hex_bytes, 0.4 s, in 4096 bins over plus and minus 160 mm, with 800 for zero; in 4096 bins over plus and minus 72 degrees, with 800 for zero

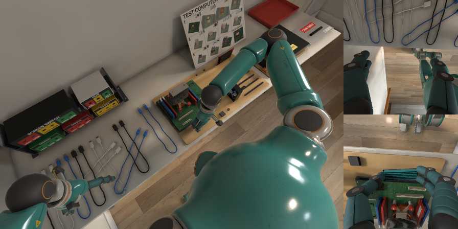R 113 737 308, 0 100 0, -74 0 -68, 67, tips 0 -43 145, 12 41 147, -12 41 147. L -291 578 1, 0 100 0, 81 0 58, 126, tips 0 75 145, 12 -74 147, -12 -74 147. Base. Camera 795, -5 90 43, 100 5 0

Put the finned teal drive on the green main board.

51E5716D480E8034B495B800800800800800800800800800800800800800800800000800800800800800800800800800800800800
